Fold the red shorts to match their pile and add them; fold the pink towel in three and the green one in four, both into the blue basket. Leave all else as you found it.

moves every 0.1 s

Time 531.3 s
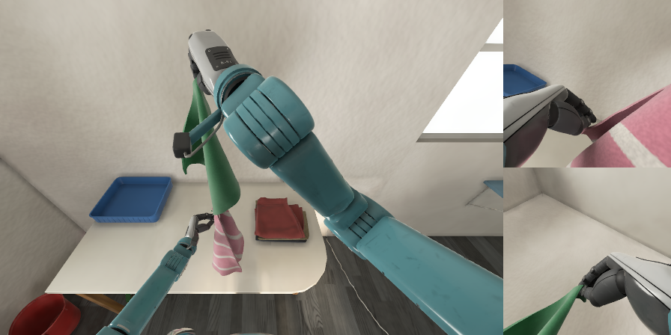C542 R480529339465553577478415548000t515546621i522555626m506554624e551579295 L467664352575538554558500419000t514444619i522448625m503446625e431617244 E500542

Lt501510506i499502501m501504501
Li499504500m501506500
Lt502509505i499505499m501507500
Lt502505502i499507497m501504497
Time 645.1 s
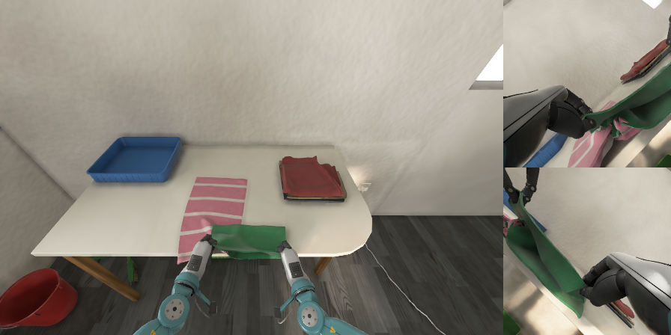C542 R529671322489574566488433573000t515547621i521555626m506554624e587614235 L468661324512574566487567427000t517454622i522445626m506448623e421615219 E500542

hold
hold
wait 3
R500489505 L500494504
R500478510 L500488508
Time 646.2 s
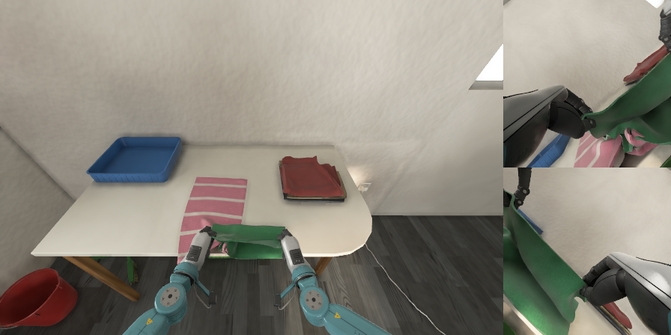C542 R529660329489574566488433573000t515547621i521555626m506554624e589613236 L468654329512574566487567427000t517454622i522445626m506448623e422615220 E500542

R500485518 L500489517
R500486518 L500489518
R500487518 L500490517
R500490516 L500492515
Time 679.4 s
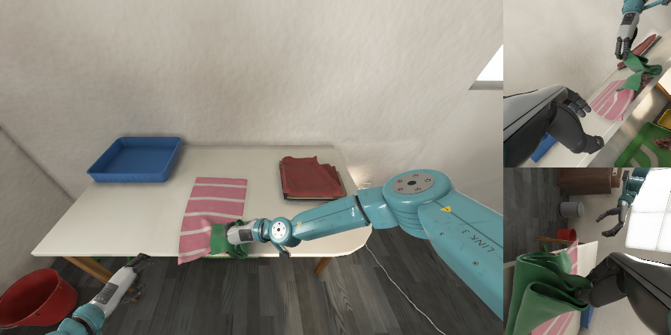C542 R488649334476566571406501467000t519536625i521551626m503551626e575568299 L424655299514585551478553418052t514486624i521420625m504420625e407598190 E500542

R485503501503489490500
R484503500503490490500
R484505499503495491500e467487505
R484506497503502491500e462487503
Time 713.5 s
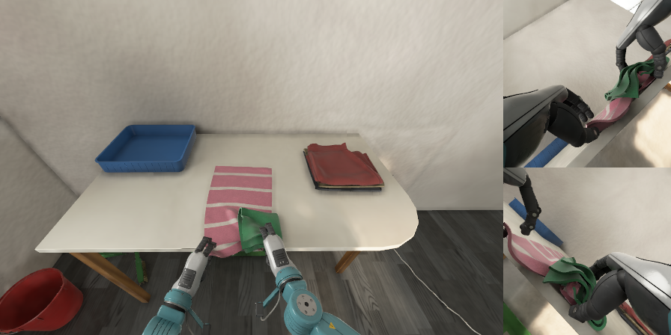C542 R514646320486576563483435574054t515512625i521583626m504579626e582616227 L471647313520563575484578439017t516467623i521438624m504433625e439612198 E500542

R500502499497500499500t500504500i500491500m500495500 L499500500498500500500t500495499i500504499m500503499
Rt500504500i500495500m500496500 L499500500498500501500t499504502i500498501m500501501
R501502498498500500500t500509500i500495500m500495500 L500501500498500501500t500501500i500499500m500500501
R501502498497500499500t500504500i500494500m500496500 Lt500494498i500504499m500502499
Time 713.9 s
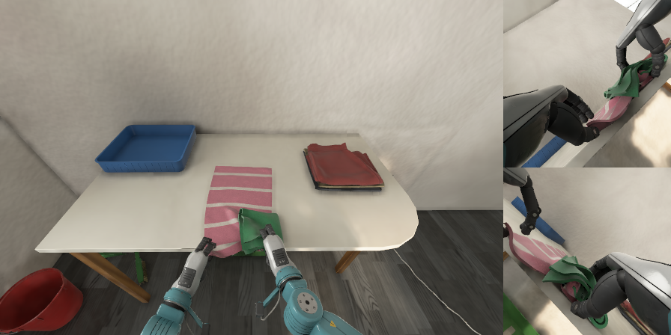C542 R514647319486578560483438577043t515519625i521578626m504573626e583616227 L471648313520565573483576437019t515469624i521437625m504434626e438612198 E500542

R501502499497500499500t500504500m500494500 L500500500498500500500t500499500i500501500m500504500
R500501499497500499500t500504500i500493500 Lt500495499i500502500m500502499
R500501499t500505500i500493500m500495500 L500500500498500500500t500503501i500498501m500500501
R501501498t500505500i500492500 Lt500499500i500501500m500501500
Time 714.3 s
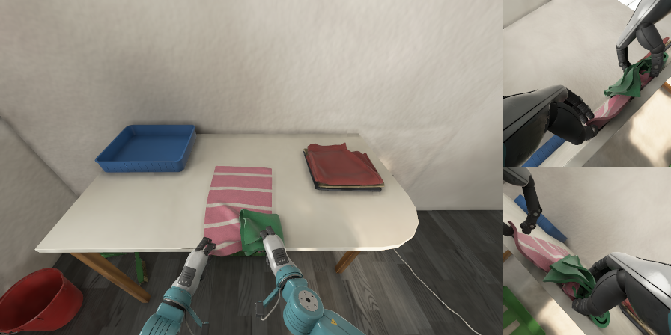C542 R514647319487581558482441578033t516523625i521572626m504567626e583616228 L471648313520567572483574435014t515466623i521439625m504436625e438612198 E500542

R501502498499500500500t500505499i500491499m500495499 L500501499t501491497i500507498m500504499
R501502498t500506500i500491499m500496500 L499501499t500499501i500502500m500504500
R501502498i500495499m500495500 L499501499m500502500
R501502498t500505500i500497499m500496500 L499501499t500494498i500504499m500502499
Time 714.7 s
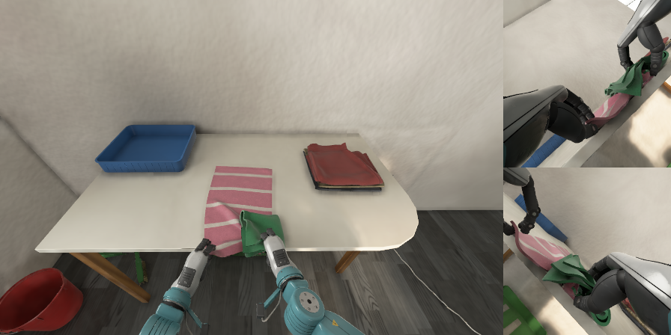C542 R514648318487581557482441579024t516527625i521569626m504563626e584615227 L471648313520567572483574435009t515464624i521441625m504440625e437612198 E500542

R501501498t500506499 L500501499t502477490i499515494m500508496
Rt500510498i499490498m500497499 Lt503473487i499518492m500510496
Rt502523492i499481494m500492496 Lt500504501i500497501m500497502
Rt504533485i499473490m501487494 Lt501493498i499505499m500498501
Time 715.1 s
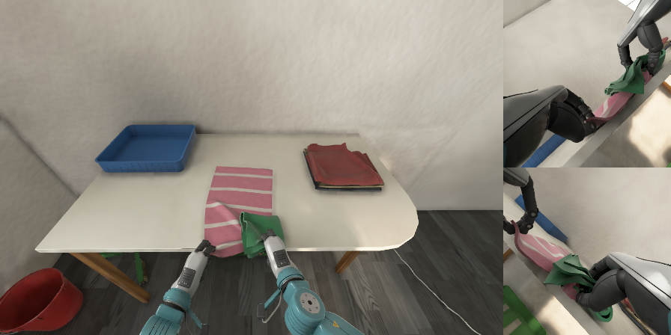C542 R515648318487581557482441579012t515536623i521564625m504560625e584615227 L471648313520567572483574435002t515460623i521443624m504444624e437612198 E500542

R500502499t505533483i499474489m501487494 Lt502482493i499512495m500502499
Rt505531484 Lt504472486i499519491m500508496
Rm500487494 Lt505469483i499522489m501509496
Rt505531484i499476490 Lt505469483m501508496
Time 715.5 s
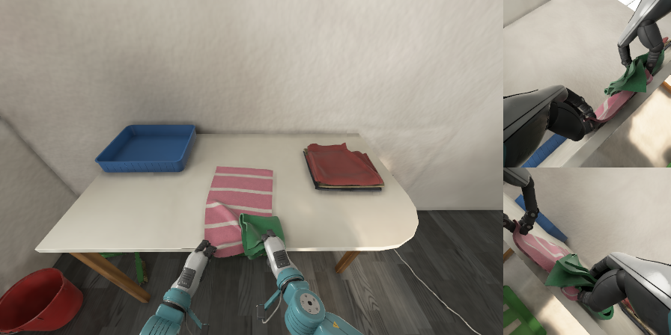C542 R515648318487581557482441579009t514538622i520562624m504560625e584615227 L471648313520567572483574435000t513456621i523445624m504446623e437612198 E500542

Ri500475490m501486495
Li498522490m500508497
Rt507532483m501486494 Li499523489
Rt507533483i504475490m501485494 Lt508471483m501509496
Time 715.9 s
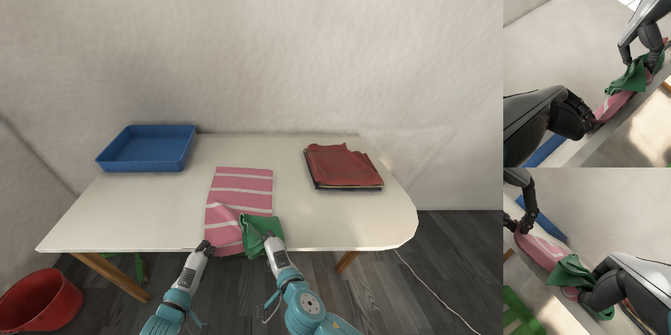C542 R515648318487581557482441579009t513537623i516561624m504559625e584615227 L471648313520567572483574435000t512455622i521444625m504446623e437612198 E500542

Li498524488m501510496
Ri503475489
Rt505535482i499474488m499485493
Lt508469483
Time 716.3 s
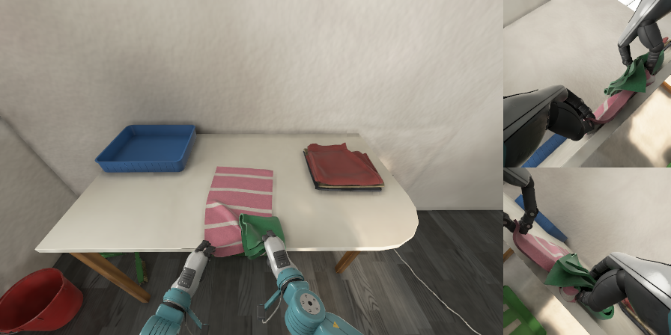C542 R515648318487581558482441579008t515537623i520560625m504559626e584615227 L471648313520567572483574435000t512456622i521445625m504446623e437612198 E500542

Rm500485493
hold
Rm501485493 Lt508469482
Li498525488m500510495
R500498500 L500496501500500501500
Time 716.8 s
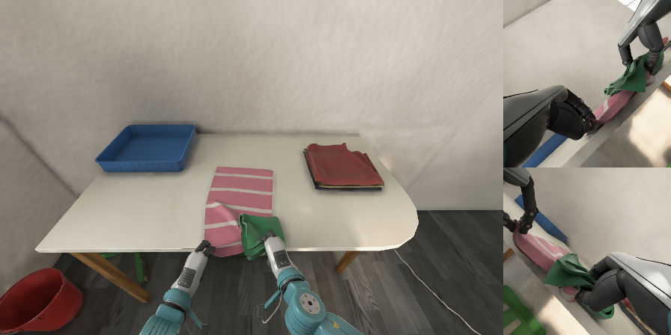C542 R515648318487581557482441579008t515537623i521560625m503558626e584615227 L471648313519567572483574435000t512456622i521445625m503446624e437612198 E500542

R500491501498499500500 L500488502498500501500
R500485503498499499500 L500482504496499501500t508468482i498525487m502510495
R499482505498499499500 L500479505495499501500
R500480506497500500500 L500477507495499501500
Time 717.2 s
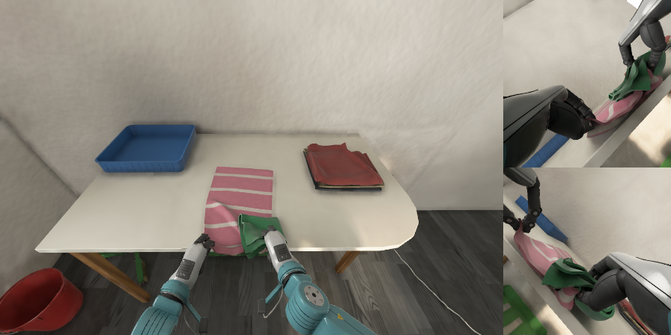C542 R515641319487583555481444580008t515537623i521560625m503558626e585615229 L471641314518571568482570431000t512455622i521445625m504446624e436612198 E500542

R500479506497499500500 L499476508496500501500m501511495
R500478507498499499500 L499475509496500501500
R500477507498500499500m502485493 L500475509495499501500
R500476508498500500500 L500474509496499501500
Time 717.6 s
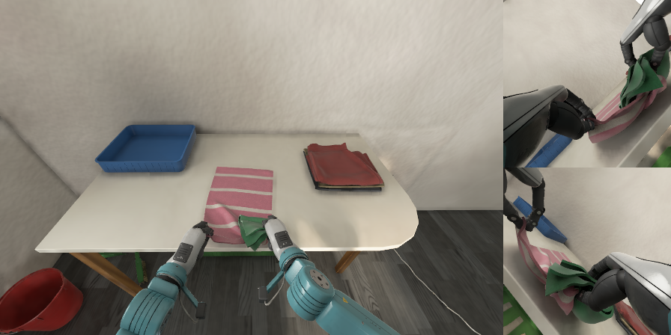C542 R515632322487585552480447582008t516536623i521560625m504558626e586614235 L470631318516576563482565426000t513455622i522445625m505446624e432613202 E500542

R500476509 L500473510497500501500
R500475510499500500500e501496520 L500472512e485505524
R499473512499500499500 L499470514498500501500e484505529
R499472513 L499469515e489505531
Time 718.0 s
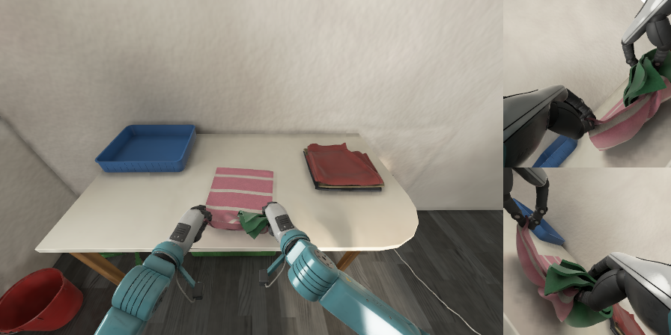C542 R515622326488585551479448583008t516536623i521560625m505558626e587613243 L470618323515578560481562424000t513455622i522445625m505446624e428615211 E500542

R500471514499500500500 L500468516498500500500e495504533
R501470515 L499468517498500500500e498504537
R500469516499500500500 L499467518498500500500
R499469517 L499467519498500501500
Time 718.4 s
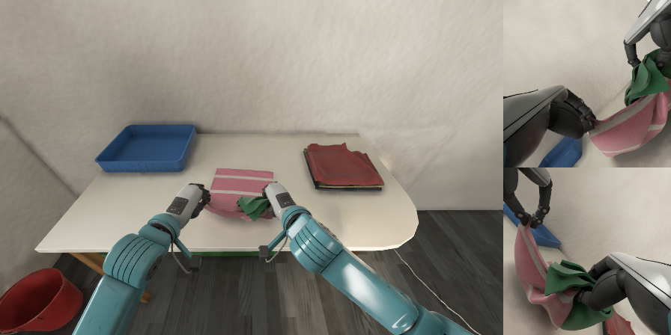C542 R515609332487586550479449583008t516536623i521560625m505558626e584610253 L470605330515580558481560422000t513455622i522445625m505446624e427617227 E500542

R500468517499500500500 L499466520498500501500
R500469517 L499467520
R500469518t504536481 L500467519498500500500
R500470518 L500467519e493486547
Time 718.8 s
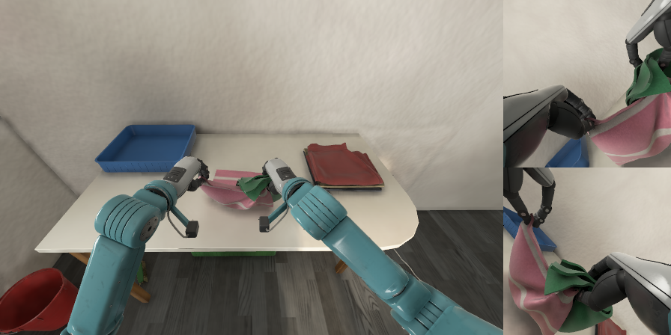C542 R515596340488586549479450584008t516536623i521560625m505558626e580606264 L470591338514582556480558421000t513455622i522445625m505446624e428615246 E500542

R500469518 L500468520500500500500e489482544
R500469519501500500500 L499468521501500500500
R500469520 L499467521
R500469521502500500500 L499467522501500500500
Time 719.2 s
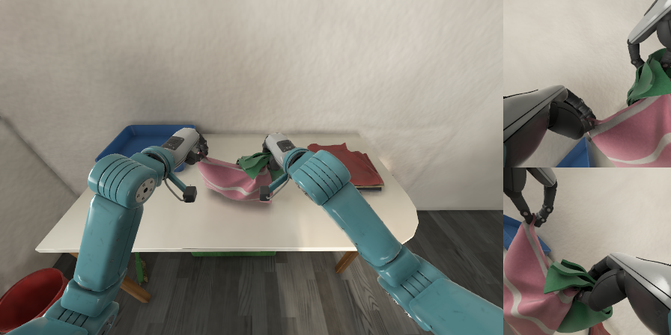C542 R515583348488586550479449583008t516536623i521560625m505558626e577600275 L469577347514581556480558421000t513455622i522445625m505446624e426608263 E500542

R500468522 L499467524502500500500
R499468522502500501500e494478523 L500467524
R499468522502500501500e496476523 L500468523501500499500e497474531
R499469522e502471523 L499468522502500499500e491472529
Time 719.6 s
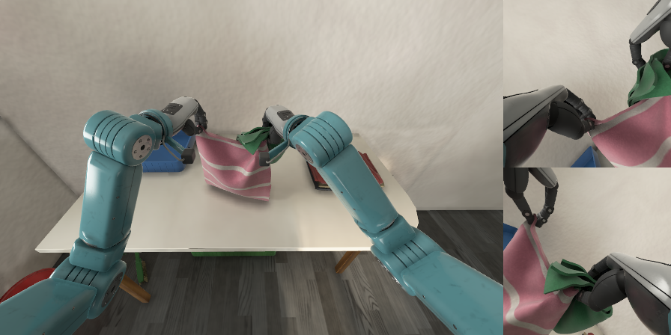C542 R514569358487584552480446582008t516536623i521560625m505558626e574591284 L469563357514580558481560422000t513455622i522445625m505446624e428598277 E500542

R499469521502500500500e502471521 L498469522e495473526
R500470520502500501500e499475517 L499470521
R500471518502500501500e496477514 L500471518501500500500
R500472516e502473514 L500471516502500500500
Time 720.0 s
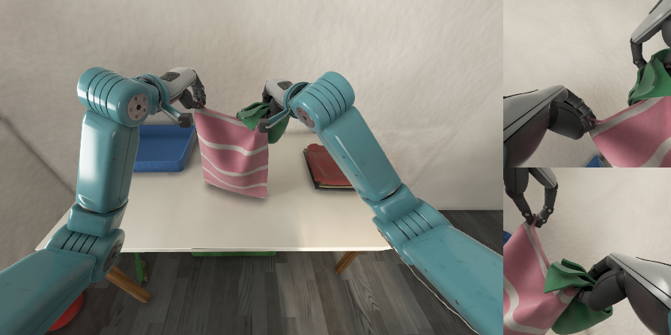C542 R514557366487583554480445581008t516536623i521560625m505558626e574580292 L469551366515580559481561423000t513455622i522445625m505447624e427587287 E500542

R499473515502500500500e503473513 L499472515502500499500
R500474515 L500474515502500499500
R500475514502500501500e497479509 L500474514502500500500e495476513
R500475513e501476508 L499474513502500500500e491474512
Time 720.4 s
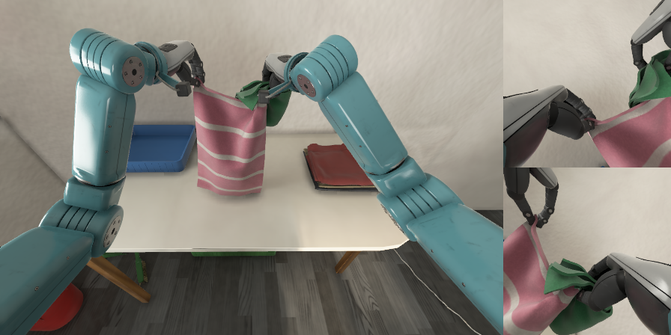C542 R514546372486582556480443580008t516536623i521560625m505558626e574569297 L469540372515578561481563424000t513455622i522445625m505447624e428578294 E500542

R500475512502500501500e502475508 L498475513502500499500e496477510
R500475512e498477507 L500476512502500499500
R500476511502500501500 L500477512502500500500
R499477511 L500477511502500500500
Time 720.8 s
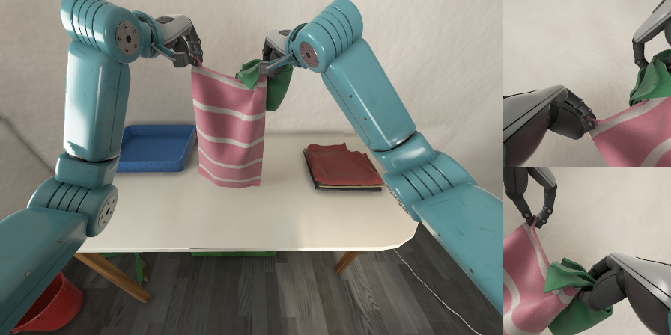C542 R514536378486581557481441578008t516537623i521560625m505558626e573559300 L469530378515576563481564426000t513455622i522445625m505446624e428568298 E500542

R499478510502500500500 L499477510502500499500
R500478509502500500500 L499478509502500499500e495479505
R500478508502500500500 L499479508502500500500e492478504
R500482506502500501500 L499483506e496484503
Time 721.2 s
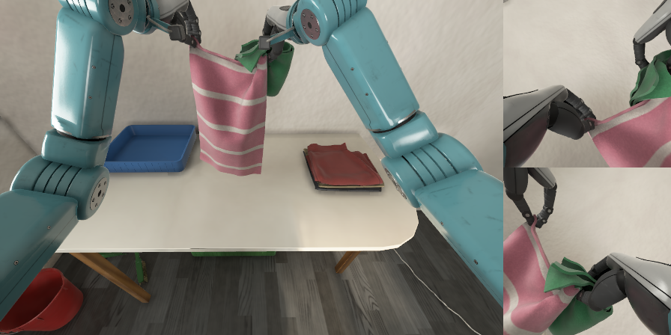C542 R514527382486579559481439577008t516537623i521560625m505558626e570552302 L468520382516575564482566427000t513455622i522445625m505446624e427559300 E500542

R500491503 L500491503501500500500e500493502
Le500499500
hold
hold
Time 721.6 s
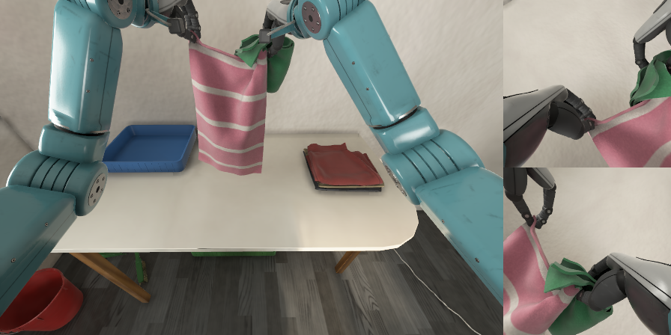C542 R514525382485579560481438577008t516537623i521560625m505558626e570551302 L468519382516574565482567428000t513455622i522445625m505446624e427557301 E500542

hold
hold
hold
hold
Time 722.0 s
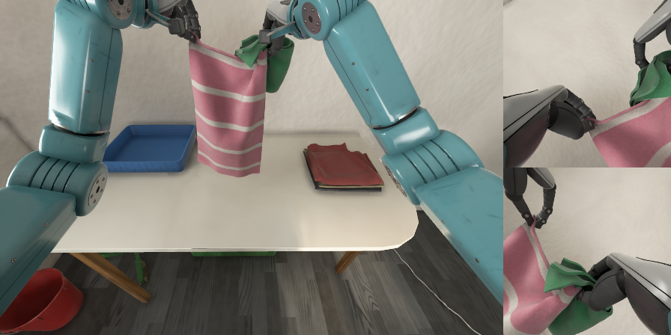C542 R514526382485579560481438577008t516537623i521560625m505558626e570551302 L468519382516574565482567428000t513455622i522445625m505446624e427557301 E500542

hold
hold
hold
hold
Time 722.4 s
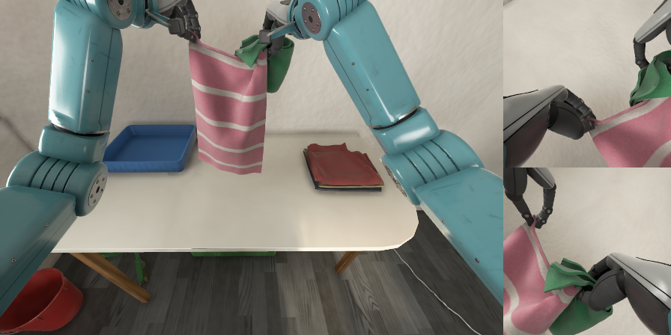C542 R514526382485579560481438577008t516537623i521560625m505558626e570551302 L468519382516574565482567428000t513455622i522445625m505446624e427558301 E500542

hold
hold
hold
hold
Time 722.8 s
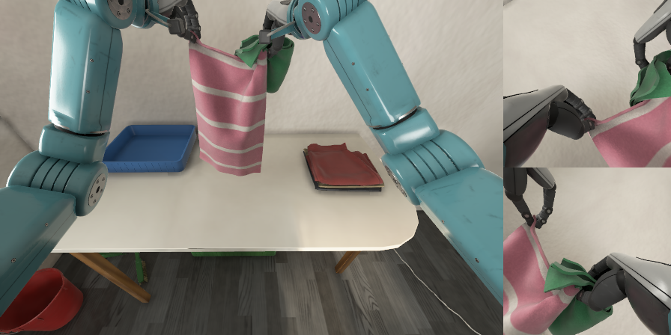C542 R514526382485579560481438577008t516537623i521560625m505558626e570551302 L468519382516574565482567428000t513455622i522445625m505446624e427557301 E500542

hold
hold
hold
hold
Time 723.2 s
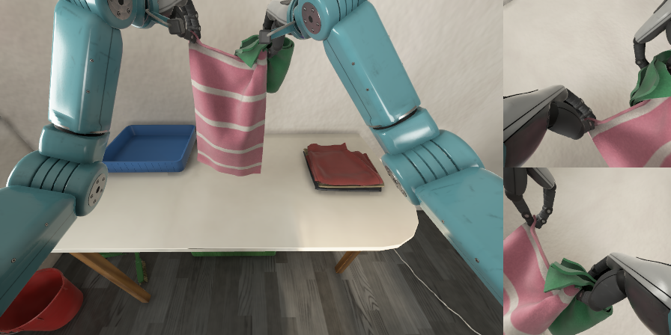C542 R514526382485579560481438577008t516537623i521560625m505558626e570551302 L468519382516574565482567428000t513455622i522445625m505446624e427557301 E500542

hold
hold
hold
hold
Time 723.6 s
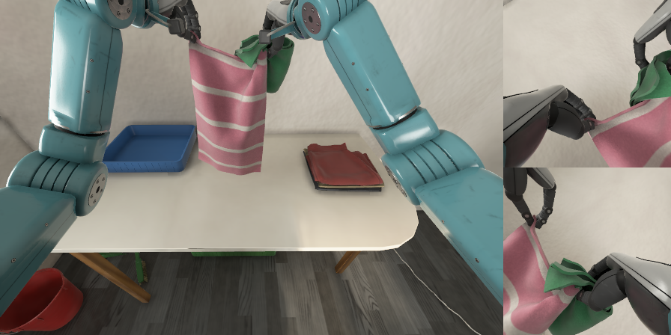C542 R514526382485579560481438577008t516537623i521560625m505558626e570551302 L468519382516574565482567428000t513455622i522445625m505446624e427557301 E500542

hold
hold
hold
hold
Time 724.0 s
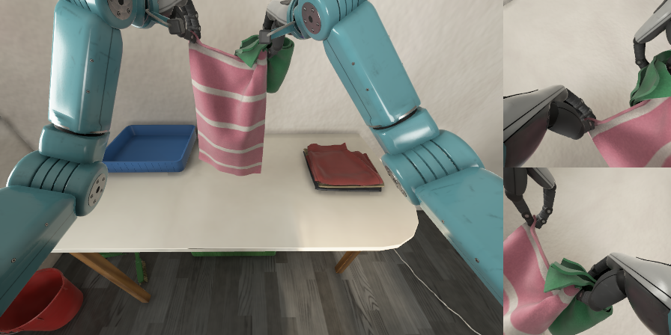C542 R514526382485579560481438577008t516537623i521560625m505558626e570551302 L468519382516574565482567428000t513455622i522445625m505446624e427557301 E500542

hold
hold
hold
hold
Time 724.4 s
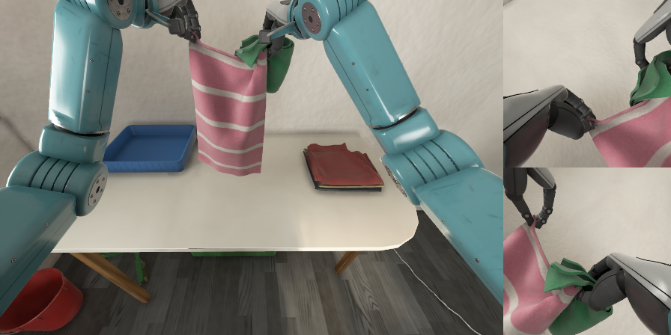C542 R514526382485579560481438577008t516537623i521560625m505558626e570551302 L468519382516574565482567428000t513455622i522445625m505446624e427557301 E500542

hold
hold
hold
hold
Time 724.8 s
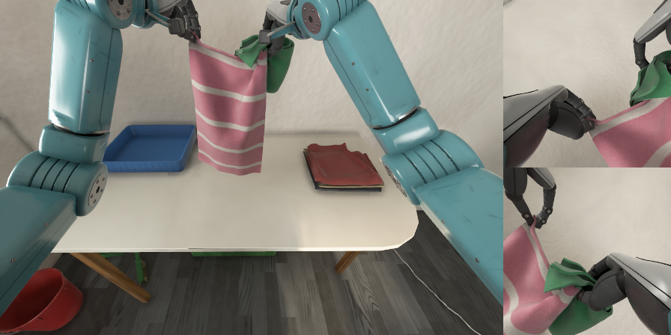C542 R514526382485579560481438577008t516537623i521560625m505558626e570551302 L468519382516574565482567428000t513455622i522445625m505446624e427557301 E500542

hold
hold
hold
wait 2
R500495500
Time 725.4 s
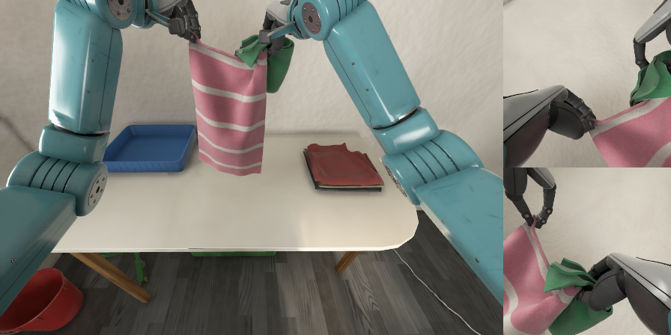C542 R514526382485579560481438577008t516537623i521560625m505558626e570551302 L468519382516574565482567428000t513455622i522445625m505446624e427557301 E500542

R500490500 L500499500
R499487500 L500498500
R500488500 L500497500
R500488500
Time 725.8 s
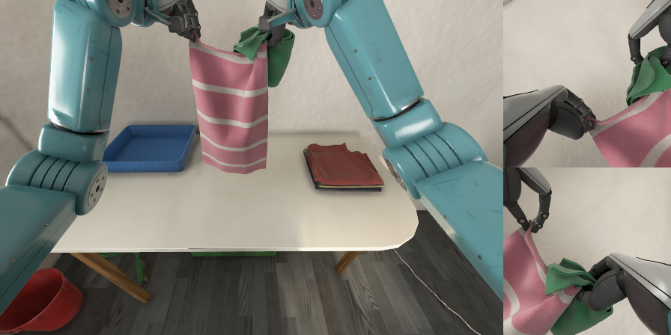C542 R514521382485579560481438577008t516537623i521560625m505558626e568548303 L468518382516574565482567428000t513455622i522445625m505446624e428557301 E500542

R501488500 L500498500
hold
hold
R499499500
